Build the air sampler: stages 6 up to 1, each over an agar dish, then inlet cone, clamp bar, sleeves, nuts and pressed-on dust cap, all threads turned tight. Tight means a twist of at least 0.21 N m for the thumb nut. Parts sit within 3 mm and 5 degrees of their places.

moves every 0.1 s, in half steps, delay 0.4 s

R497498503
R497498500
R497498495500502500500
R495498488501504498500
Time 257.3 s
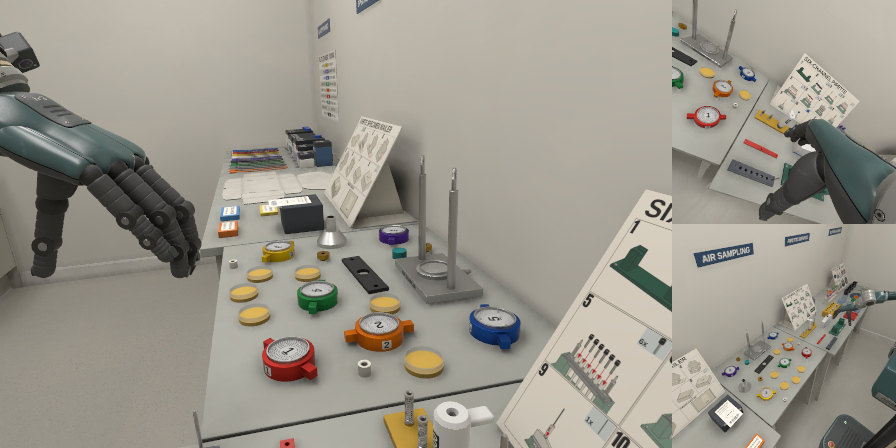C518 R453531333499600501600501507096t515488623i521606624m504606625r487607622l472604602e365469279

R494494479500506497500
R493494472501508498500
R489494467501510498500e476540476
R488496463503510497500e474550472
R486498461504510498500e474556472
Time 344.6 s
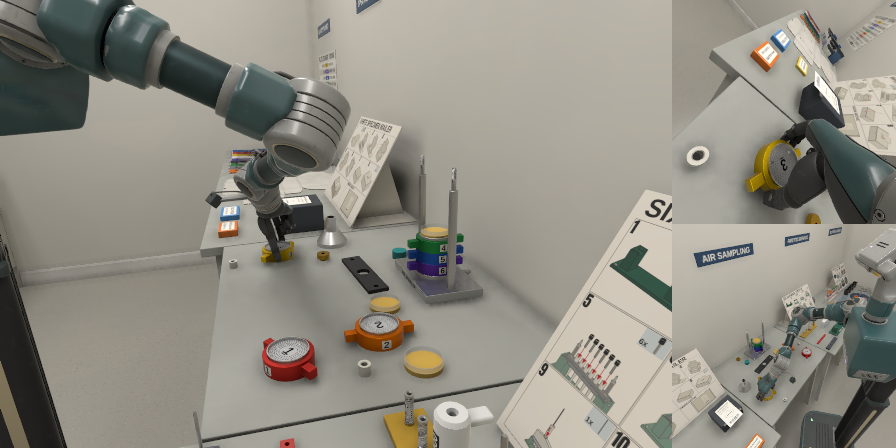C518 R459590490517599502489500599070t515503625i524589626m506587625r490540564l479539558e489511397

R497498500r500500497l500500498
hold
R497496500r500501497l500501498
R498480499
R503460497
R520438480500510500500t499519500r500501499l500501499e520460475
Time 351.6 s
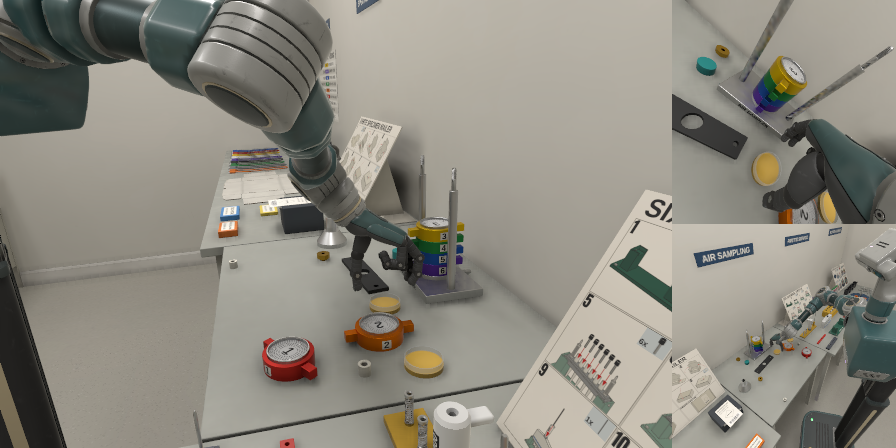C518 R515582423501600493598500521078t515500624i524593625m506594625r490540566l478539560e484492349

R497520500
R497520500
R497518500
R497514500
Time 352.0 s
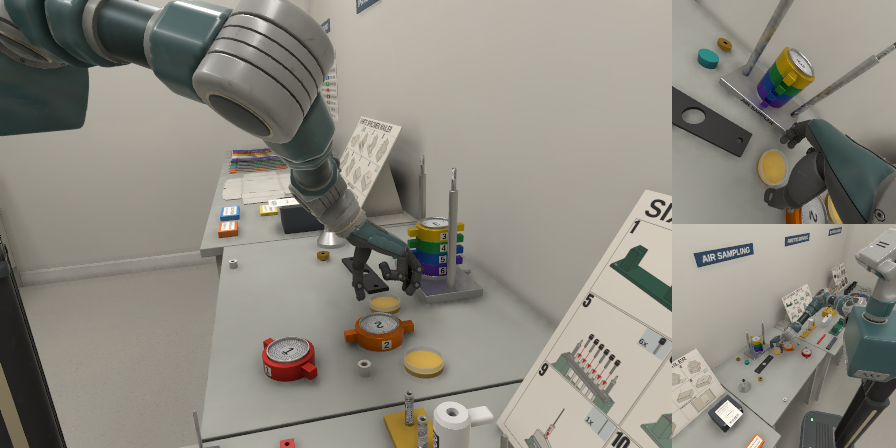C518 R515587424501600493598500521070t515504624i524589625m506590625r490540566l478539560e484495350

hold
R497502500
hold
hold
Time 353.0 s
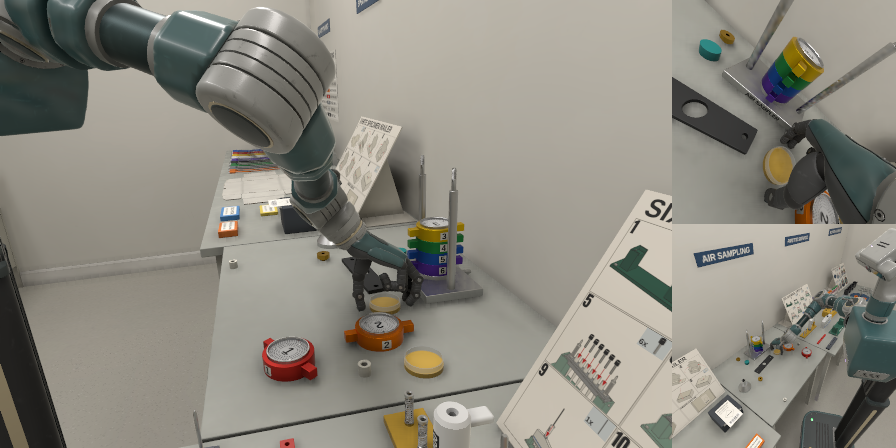C518 R515592424501600493598500521068t515505624i524588625m506589625r490540566l478539560e484497352

Rt501513499i499493500m500494499
R497494500t500513498i499492499m500493499r500500497
R499478502r500500497l501501497
R499456504
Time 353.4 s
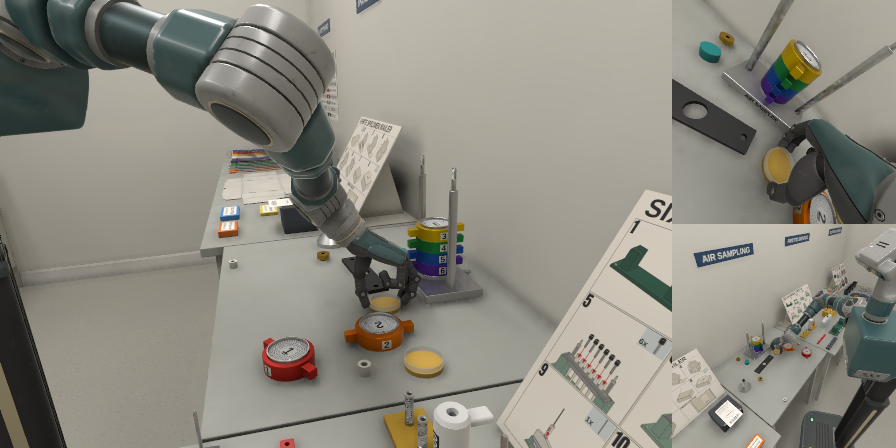C518 R515591424501600493598500521052t515513624i524580625m506581625r490540566l478539559e484497351

R498424520498498499500t501513498r500500497e505468491
R498400538500494500500r500501497l500500498e508466499
R501392559500492500500e515470513
R502398574499490502500r500501497l500500498
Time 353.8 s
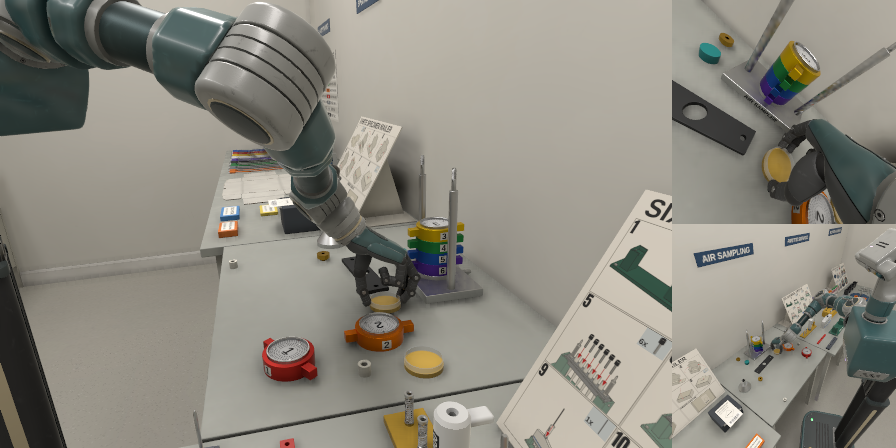C518 R515589424501600493598500521048t515515624i524578625m506579625r490540562l479539556e484496351

R501402584499490502500
R503404582500490500500
R512418569r499501499l500501499
R526444547500502500500
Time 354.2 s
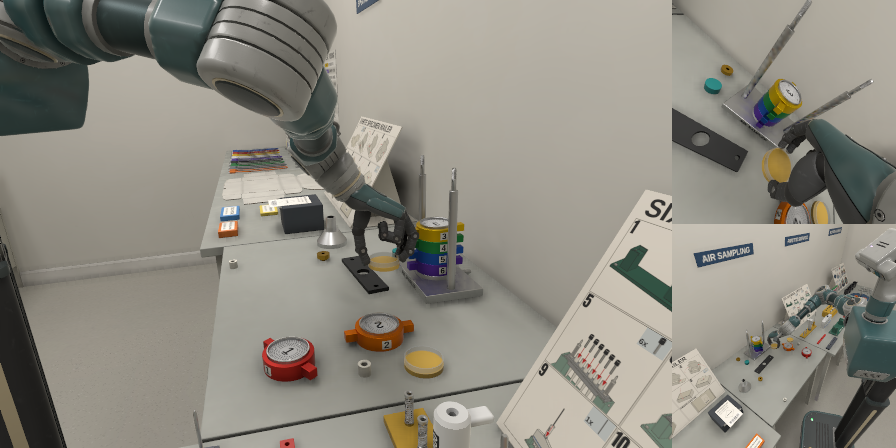C518 R516570431502600493597500524048t515515624i524578625m506579625r490541559l479540553e486490351

R554492508500512500500e508494518
R578532478500518500500r500502499l500501499e502500504
R587536480
R581518499501506498500
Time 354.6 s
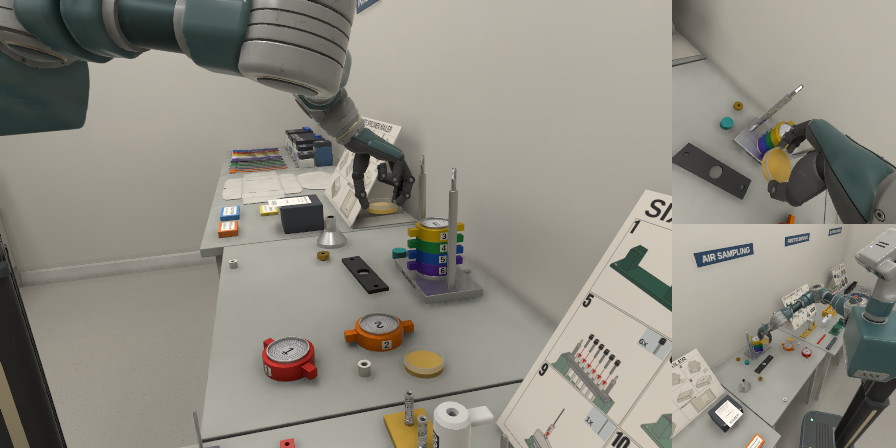C518 R518550448502600493595500530048t515515624i524578625m506579625r490541557l479540552e492487361

R562504509
R537498509
R516496503
hold
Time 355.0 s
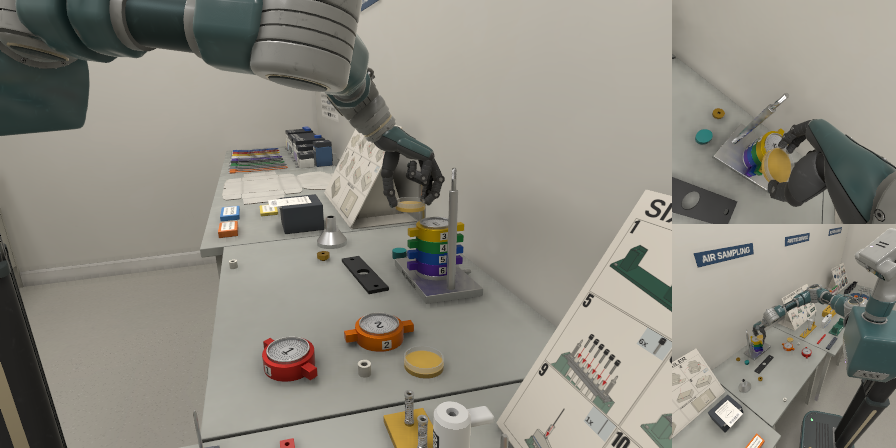C518 R533553447501600492598501522048t515515624i524578625m506579625r490543556l478542551e493487364

hold
hold
R497510503
R496520505
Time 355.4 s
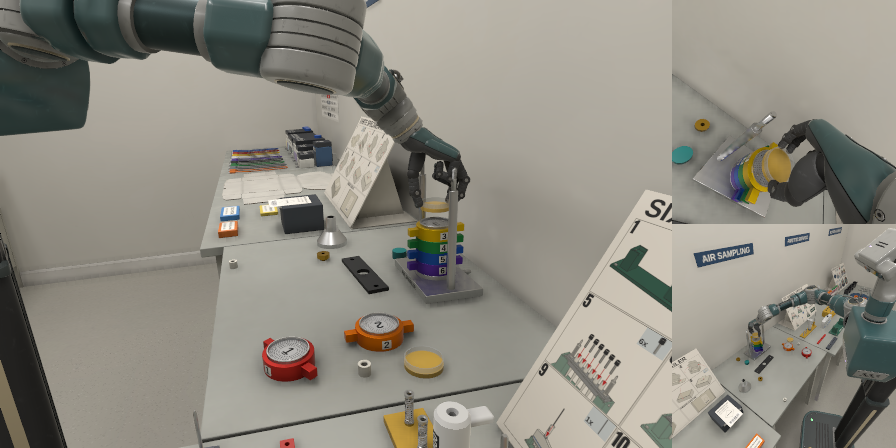C518 R543554449501600493598500521048t515515624i524578625m506579625r490543556l478542551e494487368

R496524502
R496522502
R496518502
R497514500
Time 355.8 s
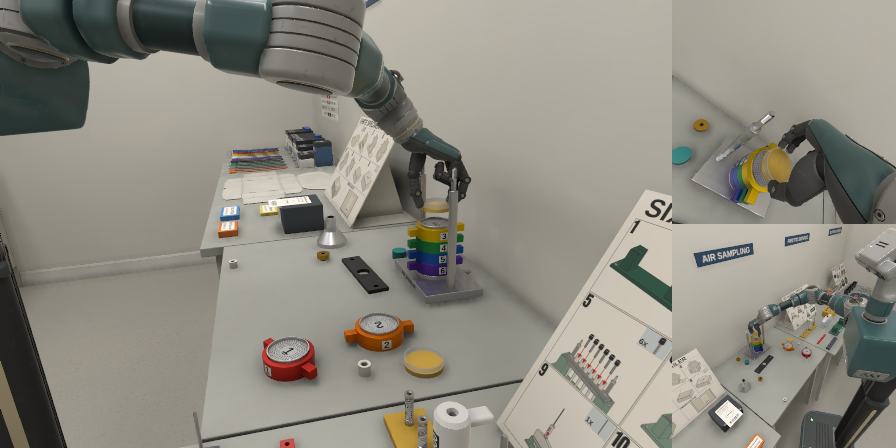C518 R543554449502600493598500520048t515515624i524578625m506579625r490543556l478542551e494488368

R497510500
R497506500
hold
R497500500
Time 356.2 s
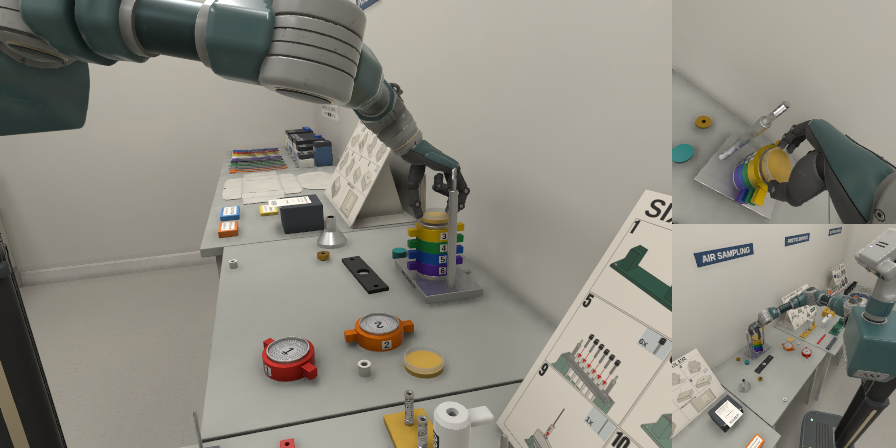C518 R543559449502600493598500521048t515515624i524578625m506579625r490543556l478542551e494490369

hold
hold
Rt501507500i500496500m500497500
Rt500501500i500500501m500499500
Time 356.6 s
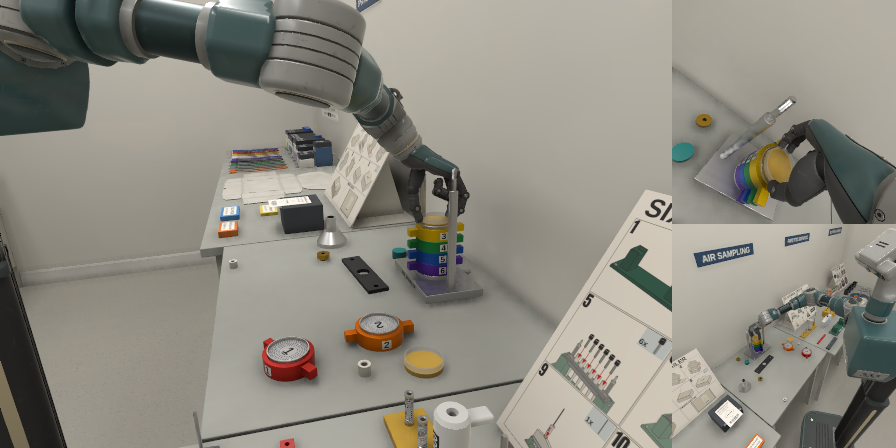C518 R543561449502600493598500520048t515515624i524578625m506579625r490543556l478542551e494491369

Rt500499500i500501500m500501500
Rt500499500i500502500m500502500
Rt500498500i500502500m500503500
Rt500497500i500503500m500503500
Rt500492500i500508500m500508500r500498504l500499503
Rt500487500i500513500m500512500r500499503
Rt501483500i500517500m500516500r500498507l501498506
Rt501484499i500516499m500516500r500500504l500499504
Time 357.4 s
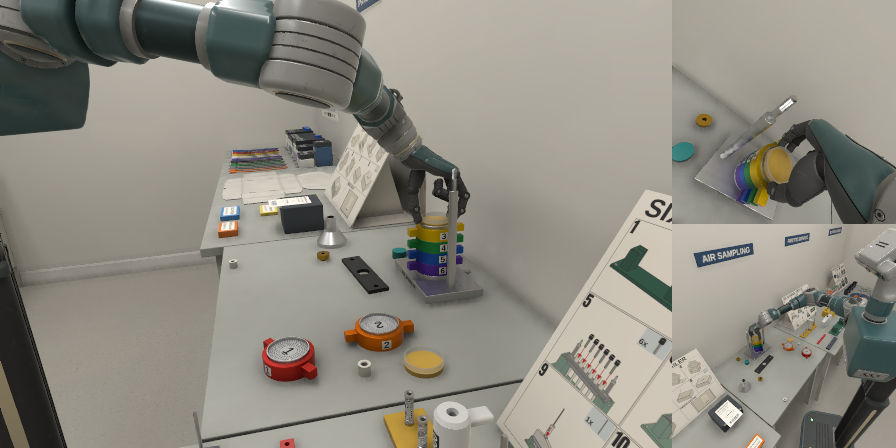C518 R543561449502600493598500520053t514513624i524580626m506581625r490543556l478542551e494491369

Rr500500504l500500503
Rr500500502l500500502
Rr500500502
hold
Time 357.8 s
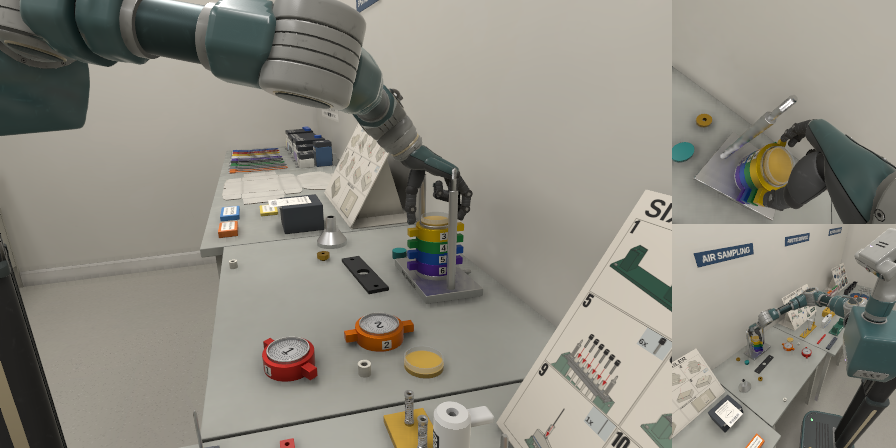C518 R543561449502600493598500520084t515497625i524597626m506596626r490541561l478540555e494491369

Rr500500502l501500501
Rr500499501
Rr500499501
Rr500499501l500499501
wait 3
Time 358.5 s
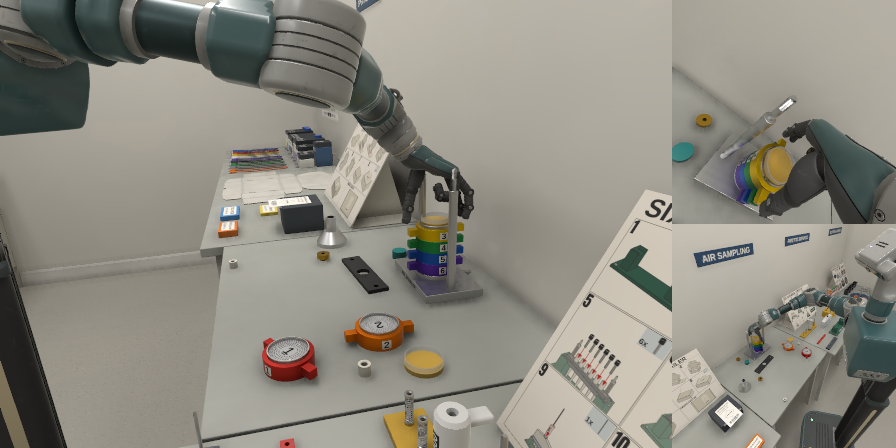C518 R543561449502600493598500520096t515490624i524603625m506604626r490540566l479539559e494491369

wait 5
R497486500
R496466499
R473452495
R434448487e495474469
R401460480500498500500
R383482472
R388510455497490500500
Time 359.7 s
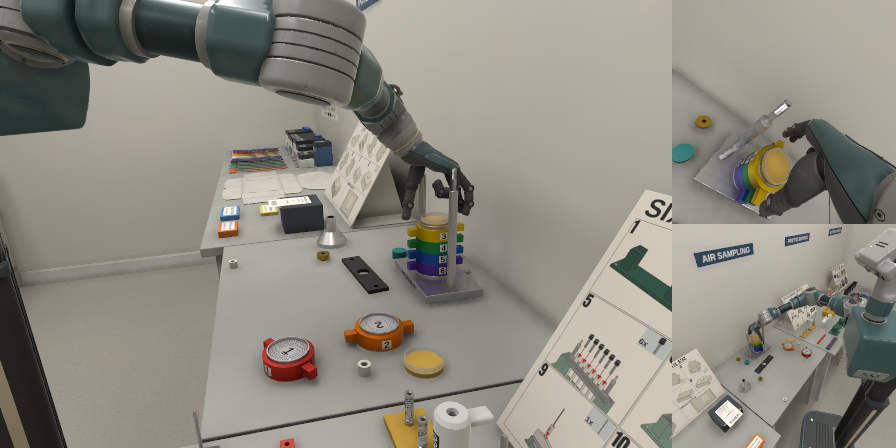C518 R543559449502600493598500520096t515490624i524603625m506604626r490540566l478539559e494490369

R408536432494478500500
R439556412493468499500
R468568400493460499500
R488572396493456499500
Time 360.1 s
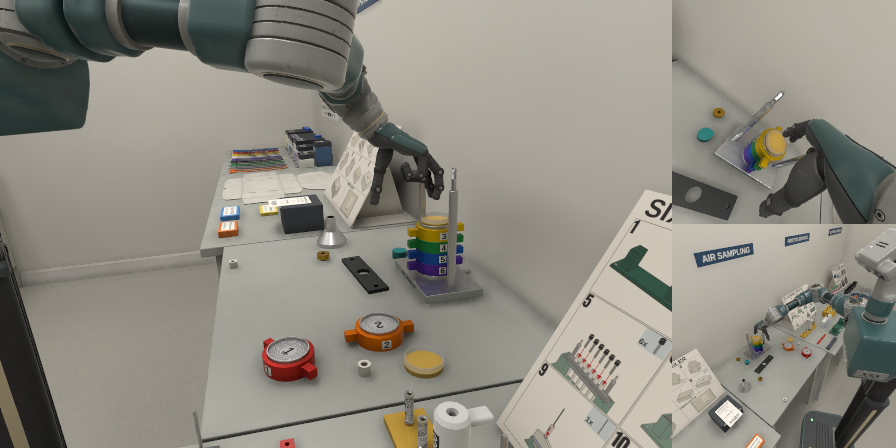C518 R524550445502600494598499521096t515490624i524603625m506604626r490540566l478539559e491486360

R496572395493456496500
R497566404494460495500
R496558417495464496500
R496546435497472497500
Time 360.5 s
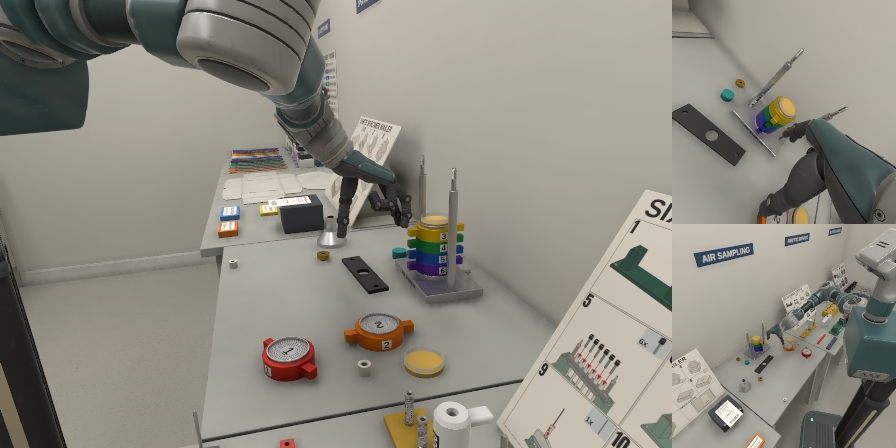C518 R511561427505599490591500542096t515490624i524603625m506604626r490540566l478539559e482484342

R497530455498480499500
R498516475498490499500
R498506490498496499500
hold
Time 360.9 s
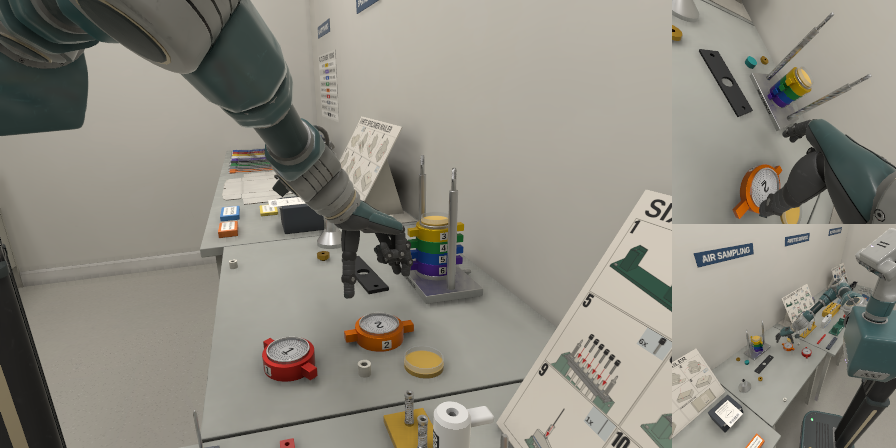C518 R511575406511599488574500567096t515490624i524603625m506604626r490540566l478539559e471479330

hold
hold
R497512503t500504501i500495501m500496500
R496528505500498500500
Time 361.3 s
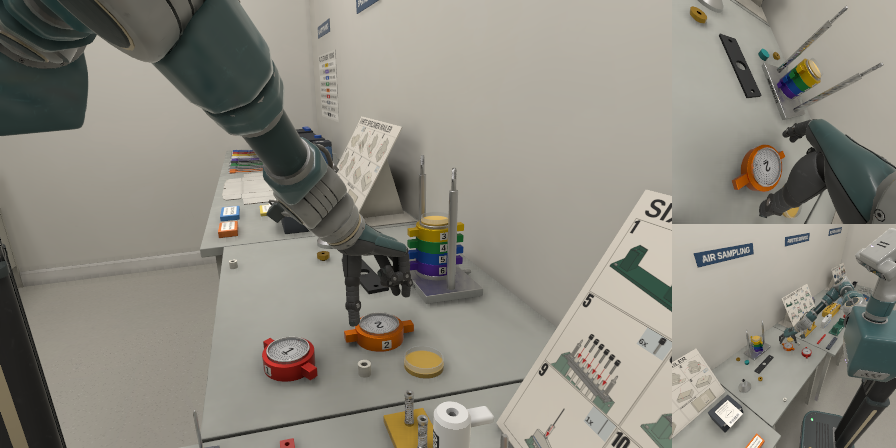C518 R511580399513598488567500574096t515490624i524603625m506604626r490540566l478539559e469477327

R496540505m500496500
R497542503t500505501m501500500
R496534502t500509501i499497500m500498500r500500498l501501498
R497522500t500501500i500501500m500499500r499500500l501500500
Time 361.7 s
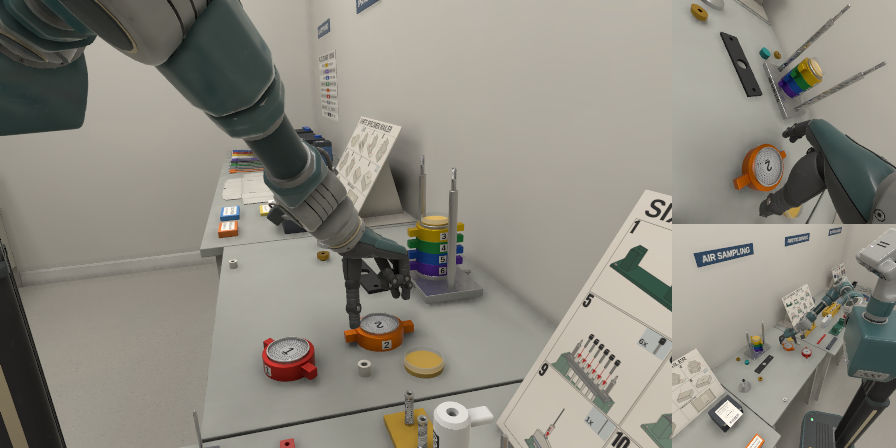C518 R511582400513598488567500574095t515492624i524601625m506602626r490540566l478539559e470478328

R497510500t500504501i500498500m500496500r500500499l500500499
Rt500495499i500502499m500499500r500500501l500500501
Rl500500501
Rm500501500
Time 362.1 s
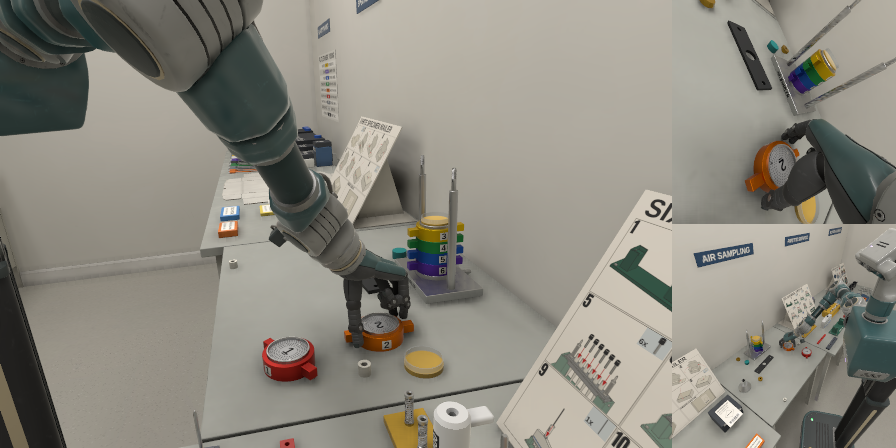C518 R510590400513598488566501575084t515499625i524597626m506600626r490540565l479539559e473482331

hold
hold
Rt500506500i500493500m500495500
Rt500512500i500487500m500489500
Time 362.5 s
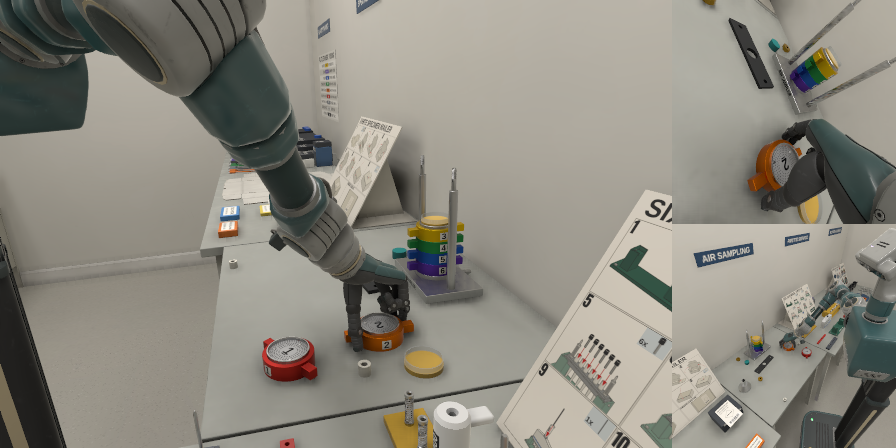C518 R510591400513598488566500575087t515496625i524599625m506598626r490540566l479539559e473483332

R499498502501500498500t500512500i500487500m500488500
Rt500505500i500494500m500495500
Rt500501500
R497498500t500509500i500495500m500497499r500500499l500500499
Rt500517500i499492500m500493499r500500497l501500497
Rt501523499i499489500m500490499
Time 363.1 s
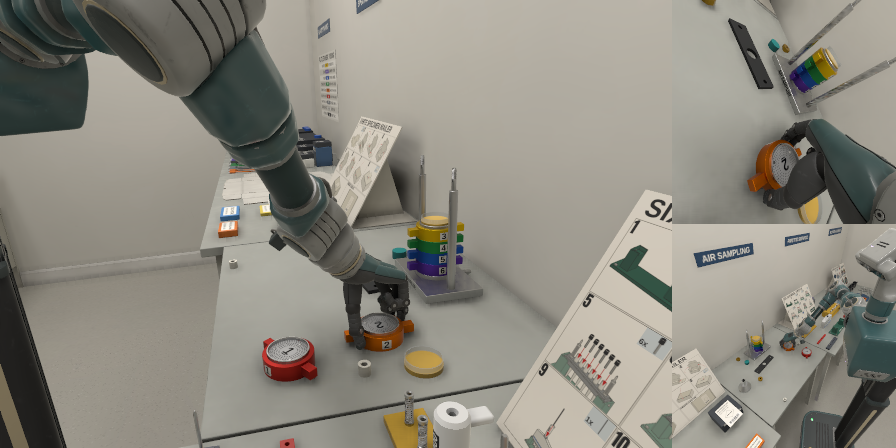C518 R510591400513598488566500575071t515503624i524589625m506589626r490540566l479539560e473483332

Ri499489500r500500497
Rt501522499i499487500m500489499r500500497l501501497
hold
Rr500500497
Rr500500497l500500498
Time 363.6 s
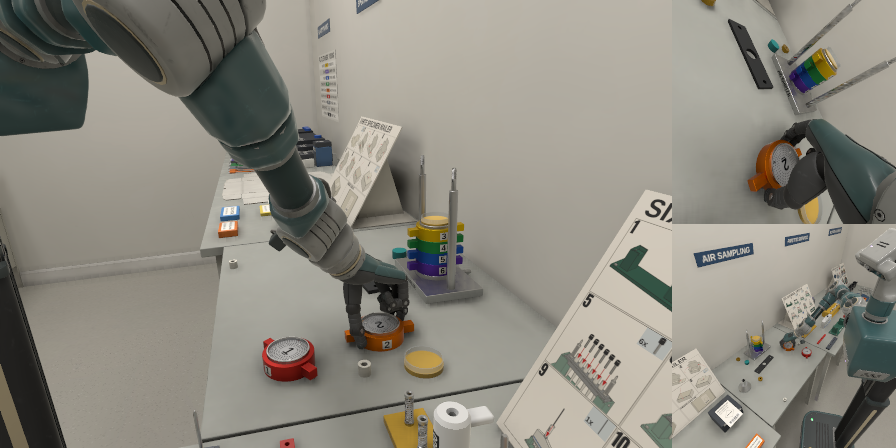C518 R510591400513598489566500575068t515505624i524588625m506588625r490540563l479539557e473483332

hold
R497486500i499488500r500501497l500500498
R497468503
R498440517500506500500
R497414543500512500500r500501499l500501499
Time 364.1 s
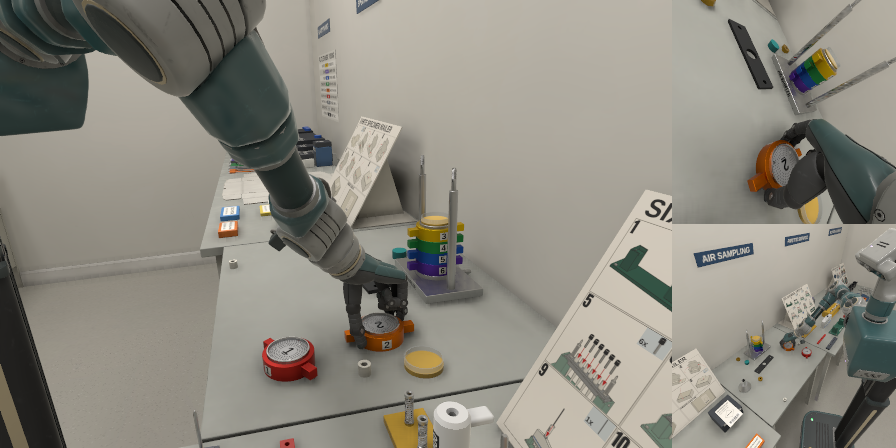C518 R510591400513598489566500575068t515505624i524587625m506588625r490540559l479540554e473483332

R497406570500520500500
R498416594500528500500e535510533
R499426608500532500500r499501499l500501499
R502428613500534500500
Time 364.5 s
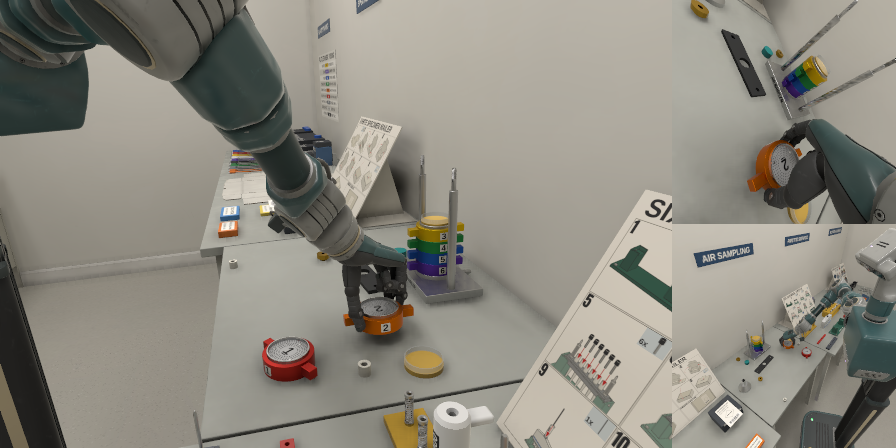C518 R510582402513598488569500573068t515505624i524587625m506588625r490541557l479540552e471480330

R511434608499528502500
R532436603500518500500
R561450585500500500500e540498570
R590470561500478500500
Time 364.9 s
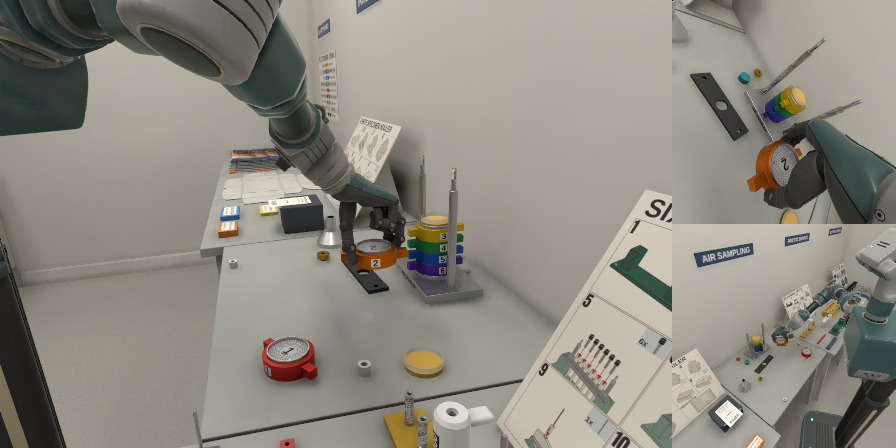C518 R511564423510598486582500557068t515505624i524587625m506588625r490542556l478541551e478482337

R605484539500464500500
R599494523501462498500
R577496515503470497500
R553498509503478497500
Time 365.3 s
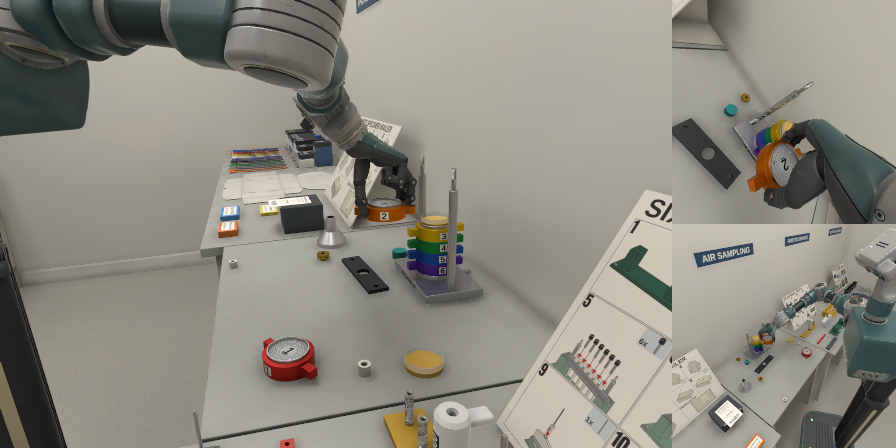C518 R520553443508598485586501551068t515505624i524587625m506588625r490542556l478542551e489485355

R527498505501486498500
R510498501
hold
hold
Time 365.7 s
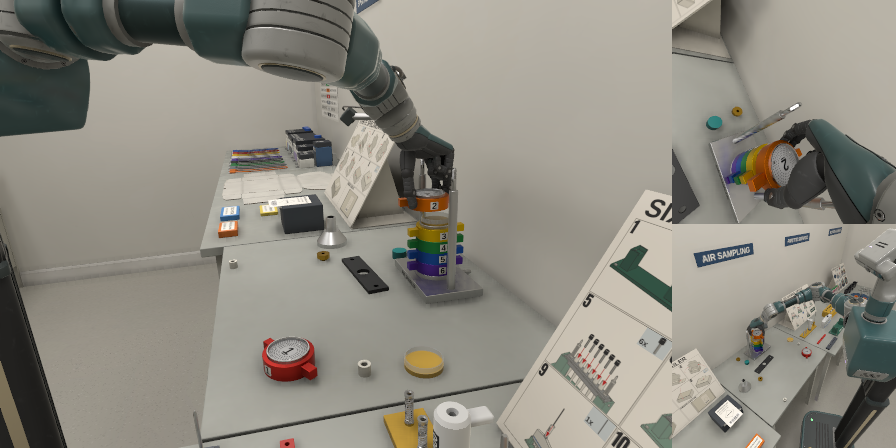C518 R540552448512599488571500570068t515505624i524587625m506588625r490542556l478542551e491484360

hold
hold
R497512500
R497526500498498499500
R497532500
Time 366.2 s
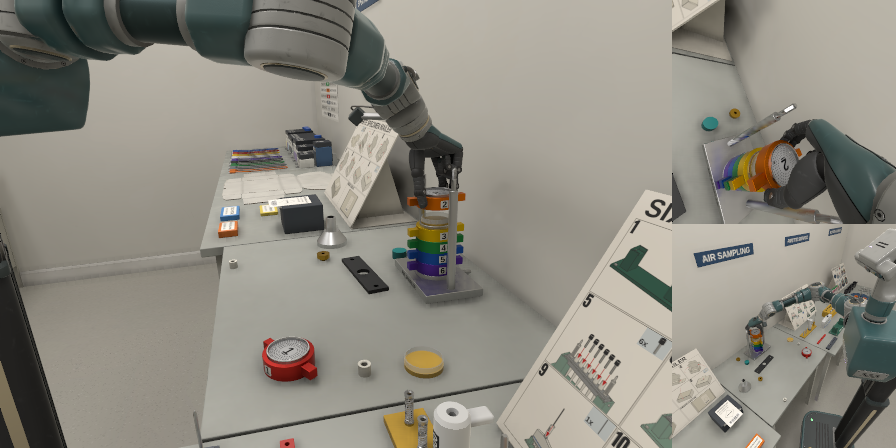C518 R543552449513599488568500573068t515505624i524587625m506588625r490542556l478542551e492484360

R496528502e502504507
R496522502
R497516503
R497514500
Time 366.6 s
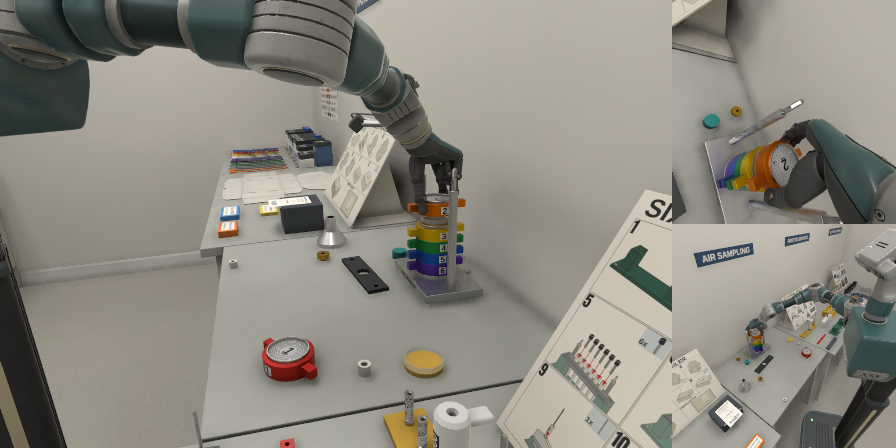C518 R543556449513598488568500574068t515505624i524587625m506588625r490542556l478542551e492485361

R497508500
hold
hold
Rt501512500i499494500m500495500
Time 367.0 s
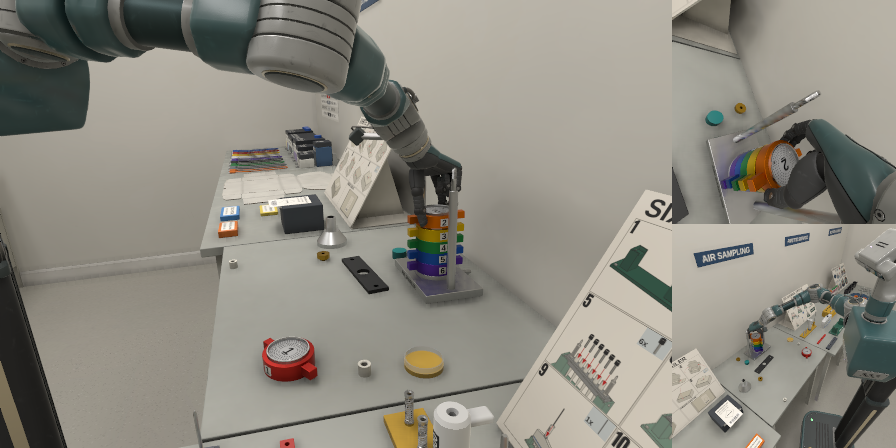C518 R543561449513598488568500574068t515505624i524587625m506588625r490542556l478542551e492486362

R497500500t501500500i500499500m500499500
Rt500499500i500501500m500501500
R496496499t500499500i500502500m500502500
R496482499t500499500i500503500m500503500
R496460499t500498500i500503500m500503500
R485434490502504501500t500492500i500509500m500508500r500500503l500499503
R470418476502506501500m500508500r500499504
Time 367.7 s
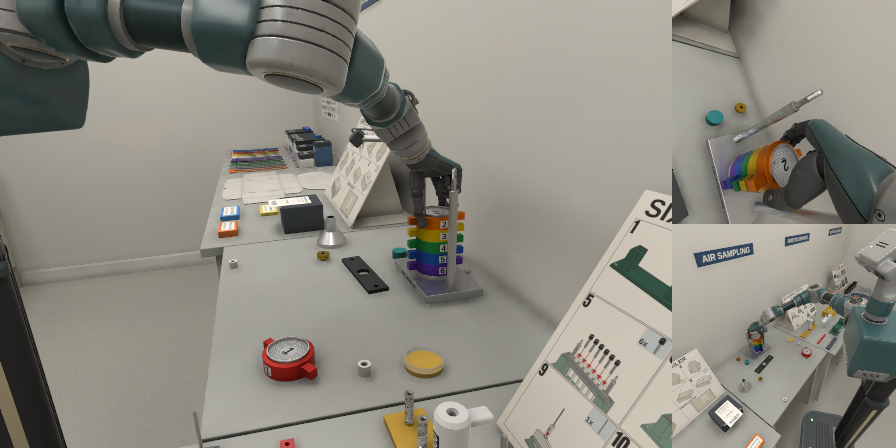C518 R543562449513598488568500574071t516502624i524588625m506589625r490542556l478542551e492487363

R447430454502514501500t499495500r500498508l501498506
R426454435503520503500i500502500l500499504
R418480423503524503500l500500503
R421498417505528504500r500500502l500500502
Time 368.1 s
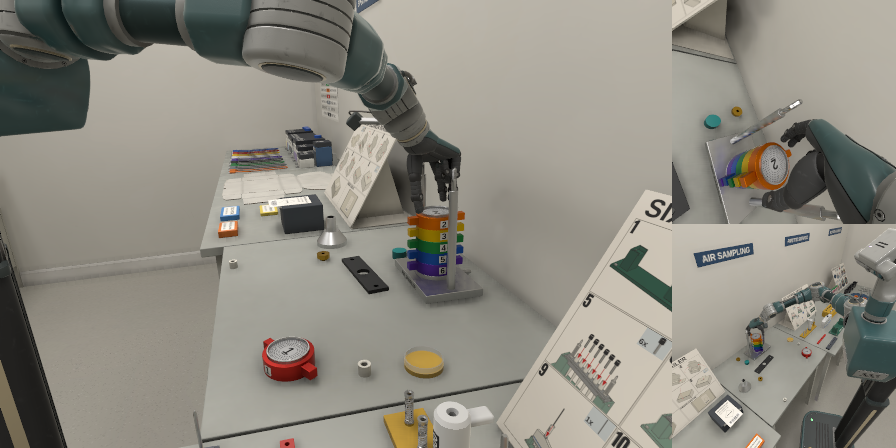C518 R541552447512599488569500572082t516497624i524595626m506595626r490542557l478541552e492484360

R439520409503536505500r500500502
R460540403502542504500
R482558405503546503500l501500501
R501568408502546501500
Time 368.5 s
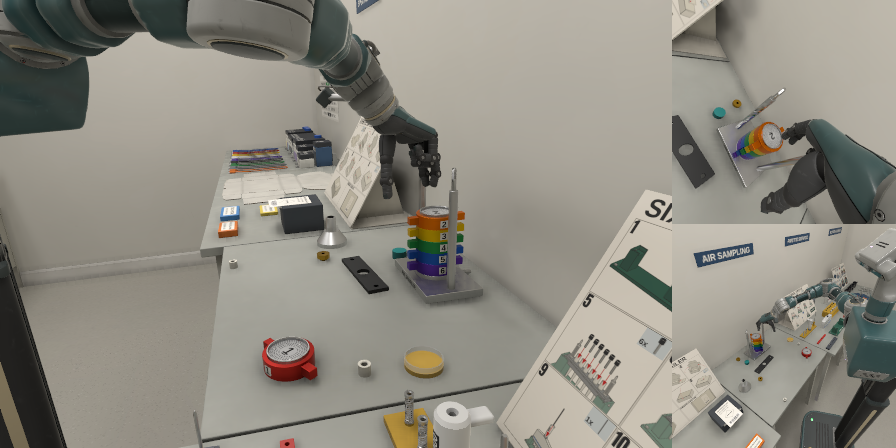C518 R528543435510599489577499563089t515494624i524599626m506599626r490540564l478540557e484480345

R513572410502546501500
R513574410503546500500l500499501
R511572411503546500500
R510570416503544500500
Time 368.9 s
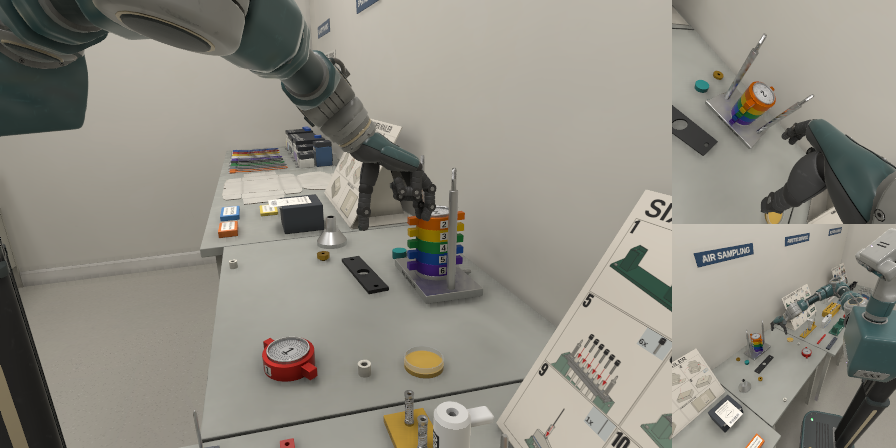C518 R519553413504599490594500534089t515494624i524599626m506599626r490540566l478540558e475478333

R511560427501538498500
R509548441501532498500
R506532460501522498500
R501522474500514500500
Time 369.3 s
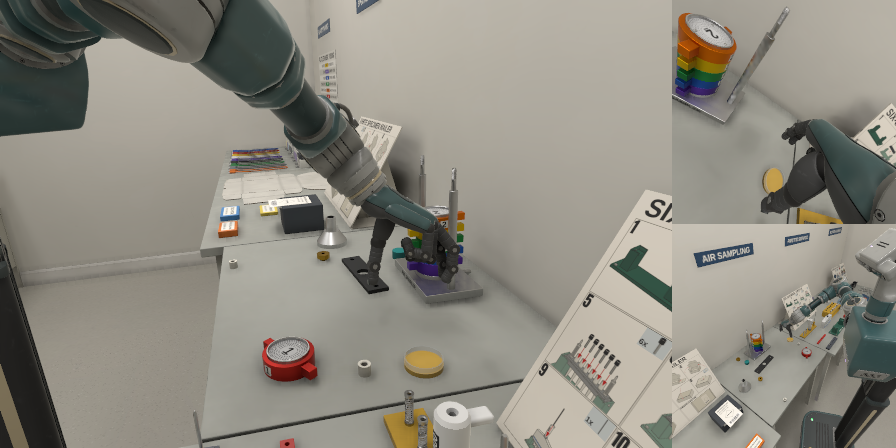C518 R523569394500600492600500500089t515494624i524599626m506599626r490540566l478539559e472478330

R498510487
R498502496500502500500
hold
hold
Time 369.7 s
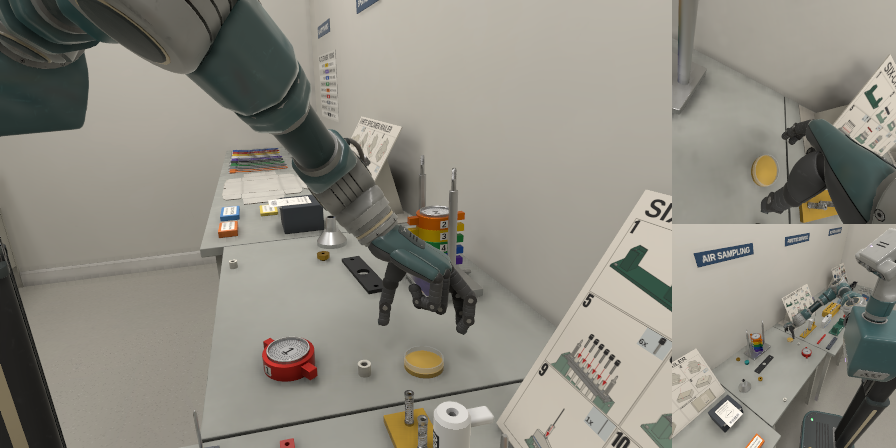C518 R525578383499600493598500480089t515494624i524599626m506599626r490540566l478539560e472479330

R497506500t500503500i500498500m500498500
R497514500t500505500i500492500m500496500
R497520500i500496500m500495500
R499520502t500504500i500496500m500495500
R499520502t500505500i500496500m500495500e512508513
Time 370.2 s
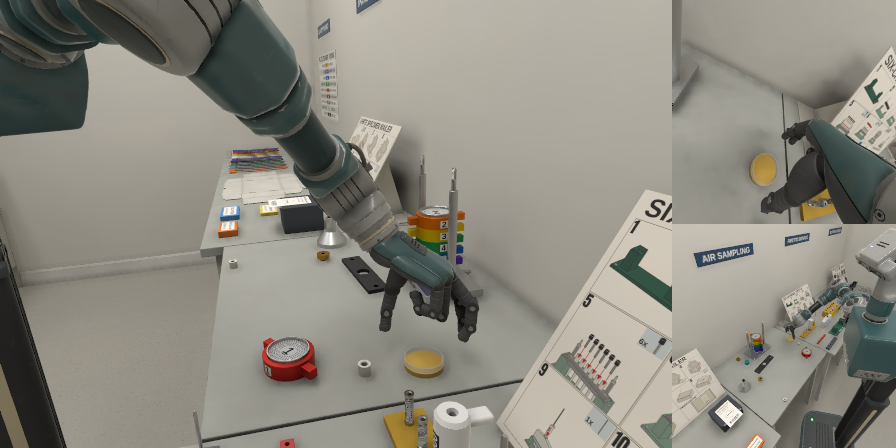C518 R525579381498600493597500477089t515494624i524599626m506599626r490540566l478539560e472480330

R497520500i500496500m500495500e511506512
R500520500i500499500m500498500e509508511
R497520500t500510500i500496500m500495499r500500498l501501498
R497520500t500502500i500499500m500499500r501500500l501500500
